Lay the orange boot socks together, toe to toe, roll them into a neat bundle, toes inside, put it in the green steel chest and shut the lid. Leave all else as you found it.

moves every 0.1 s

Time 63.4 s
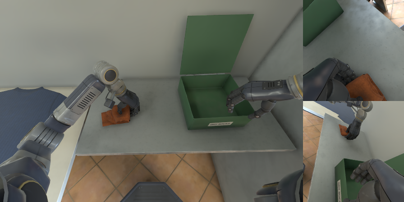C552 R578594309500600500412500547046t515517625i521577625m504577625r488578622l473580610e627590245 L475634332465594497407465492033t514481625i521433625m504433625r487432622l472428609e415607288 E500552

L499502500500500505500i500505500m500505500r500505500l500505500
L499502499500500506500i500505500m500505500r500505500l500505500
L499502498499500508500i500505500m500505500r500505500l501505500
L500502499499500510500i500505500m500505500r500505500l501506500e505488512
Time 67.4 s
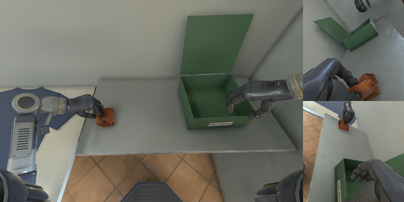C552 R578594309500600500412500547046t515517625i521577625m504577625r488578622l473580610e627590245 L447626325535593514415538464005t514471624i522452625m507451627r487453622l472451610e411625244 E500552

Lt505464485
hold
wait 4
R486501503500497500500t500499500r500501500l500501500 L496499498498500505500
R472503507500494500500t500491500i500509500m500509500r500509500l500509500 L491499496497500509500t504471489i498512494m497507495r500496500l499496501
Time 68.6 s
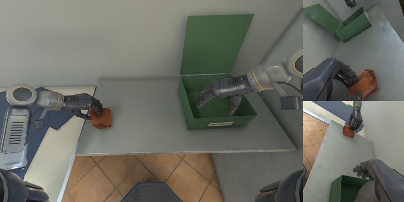C552 R559596314500600499406500533087t515497625i521600626m504597626r488598622l473596607e624588263 L442625323518598507410520462024t515474624i522436626m504434626r486434623l470430611e402617248 E500552

R449506515501489500500i500503499m500506500r500507499l499507497e484493546 L482472492497500508500t500510500i498488499m500489499r501491498l502491498
R448506514500489501500l499506497e479493546 L468474487499500503500t500502500i499495499m500495499r501494499l501495499e480479496
R448505514500489501500e475493545 L458477483m500498500e478476482
R449505514501489500500 L454479482501500498500t500499500r500498500e477472475
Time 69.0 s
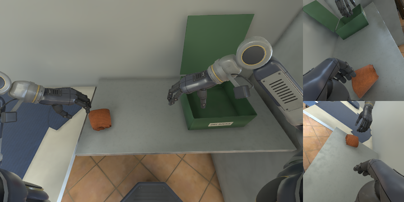C552 R533599321500600499401500514096t515488623i521605625m504607626r488607621l472604603e615584283 L429612317508600503408509461053t515488625i521420625m504419626r488419622l472417609e392607247 E500552

R449505515501489500500 L454480482501500497500e481474475
R449505515501489501500i500501500 L455480482e486478481
R450506515501489501500 L459482484500500498500e488477483
R451506515501489501500 L466485486e490479485
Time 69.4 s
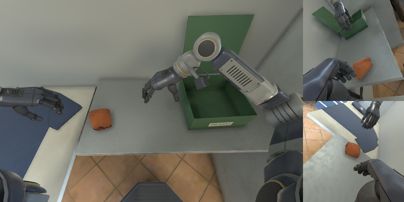C552 R511602328500600500400500497096t515488623i521606624m504607626r488607621l472604602e599581301 L410604310512599505409513461053t515487625i521420625m504419626r488419622l472417609e386596237 E500552

R451505514500489500500 L481491491e494488493
R450505512500490500500 L495497497500500500500e498496499
R451507509501491501500 L501499500
R452508505501493501500
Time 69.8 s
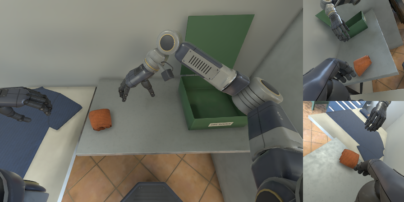C552 R488605334501600500402501481096t515488623i521606624m504607626r488607621l472604602e579578311 L405602308513599505409514461053t515487625i521420625m504419626r488419622l472417609e385593234 E500552

R454508500500495501500
R456508496501497501500e462497507
R457510492e466497504
R459510490e466499502
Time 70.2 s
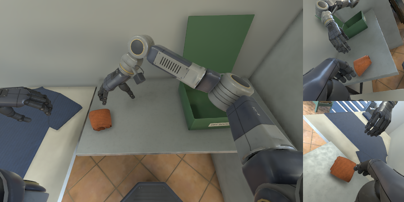C552 R470609333500600500403500476096t515488623i521606624m504607626r488607621l472604602e561577314 L405602308513599505409514461053t515487625i521420625m504419626r488419622l472417609e385593234 E500552

R463509490e469501500
R469508491e472501499
R482504494e483500499
Re494499500
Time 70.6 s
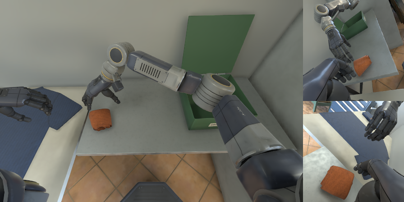C552 R454613329500600500403500476096t515488623i521606624m504607626r488607621l472604602e550577314 L405602308513599505409514461053t515487625i521420625m504419626r488419622l472417609e385593235 E500552

hold
R502499499
hold
hold
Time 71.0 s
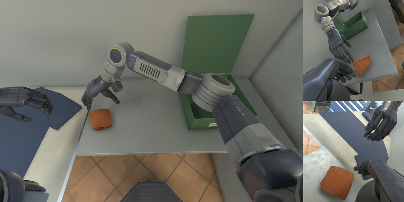C552 R454613329500600500403500476096t515488623i521606624m504607626r488607621l472604602e550577314 L405601308513599505409514461053t515487625i521420625m504419626r488419622l472417609e385593235 E500552

R502499498
L502499499
hold
hold
